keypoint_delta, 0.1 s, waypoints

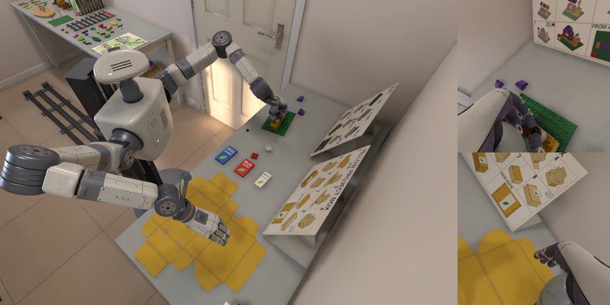R -81 800 311, 0 100 0, 97 0 -23, 96, tips 15 -12 123, 21 106 124, 4 106 125, -13 107 122, -28 104 102. L 229 841 899, 4 99 -12, -85 -2 -52, 4, tips 18 -33 107, 19 -58 109, 7 -45 63, -10 -43 56, -22 -42 51. Base. Camera 930, -2 78 63, 100 2 0

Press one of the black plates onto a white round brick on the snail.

R500500500 L500502501507500500500500495t499496498i500505497m500500500r500501500l500500500 B500500500
